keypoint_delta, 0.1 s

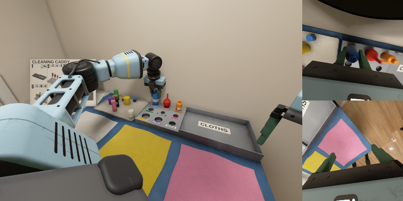R 284 203 131, 0 100 0, 57 0 -82, 110. L 30 318 615, 11 97 20, 90 -1 -43, 35. Base. Head 55 30. Camera 406, 0 50 87, 100 0 0

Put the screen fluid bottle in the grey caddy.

L500503500496500502505500498 E500500
